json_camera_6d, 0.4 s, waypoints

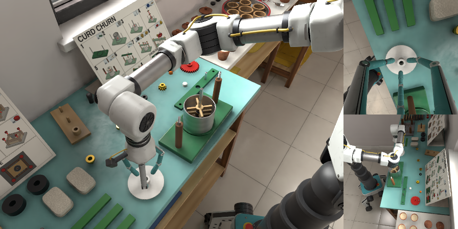R -80 187 772, 0 64 76, -13 -76 64, 41, tips 0 -27 200, 23 14 200, -23 13 199. Base. Camera 1556, 0 -65 -76
{"arm": {"position": [-0.080, 0.187, 0.772], "rotation": [-0.992, 0.098, -0.083, -0.128, -0.759, 0.639], "gripper": 0.041, "thumb": [0.000, -0.027, 0.200], "index": [0.023, 0.014, 0.200], "middle": [-0.023, 0.013, 0.199]}, "base": [0.000, 0.000, 0.000]}

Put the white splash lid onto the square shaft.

{"arm": {"position": [-0.080, 0.200, 0.791], "rotation": [-0.993, 0.091, -0.078, -0.120, -0.753, 0.647], "gripper": 0.041, "thumb": [0.000, -0.027, 0.200], "index": [0.023, 0.013, 0.200], "middle": [-0.023, 0.013, 0.199]}, "base": [0.000, 0.000, 0.000]}
